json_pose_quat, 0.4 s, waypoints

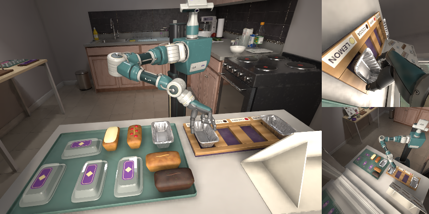R 498 -277 67, 49 -20 -85, 39 92 1, 58, tips 15 -3 124, 15 96 125, 6 44 66, -10 41 59, -22 40 54. Base. Camera 922 -718 516, -77 42 -49, 50 87 -4
{"arm": {"position": [0.498, -0.277, 0.067], "rotation": [0.268, 0.195, 0.942, -0.049], "gripper": 0.058, "thumb": [0.015, -0.003, 0.124], "index": [0.015, 0.096, 0.125], "middle": [0.006, 0.044, 0.066], "ring": [-0.010, 0.041, 0.059], "little": [-0.022, 0.040, 0.054]}, "base": [0.000, 0.000, 0.000]}

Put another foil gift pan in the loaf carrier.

{"arm": {"position": [0.498, -0.277, 0.061], "gripper": 0.044, "thumb": [0.015, 0.003, 0.125], "index": [0.016, 0.089, 0.127], "little": [-0.021, 0.040, 0.054]}}
